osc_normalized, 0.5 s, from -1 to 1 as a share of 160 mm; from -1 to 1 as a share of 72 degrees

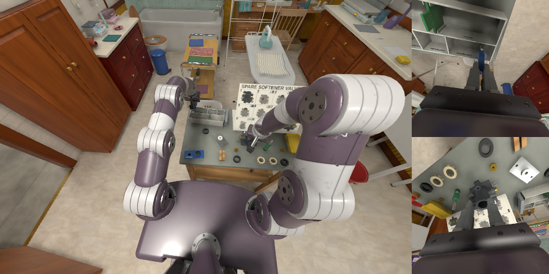R 405 -189 179, 33 -9 -94, 25 97 0, 32. L 685 167 110, 34 -1 -94, 4 100 0, 11. Base. Camera 12 8 774, 53 6 -85, 12 -99 0

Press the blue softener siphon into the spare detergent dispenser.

[0.000, 0.000, 0.000, 0.000, 0.000, 0.000, 0.32, -0.007, -0.003, -0.222, 0.000, 0.000, 0.000, 1.00, 0.000, 0.000, 0.000]
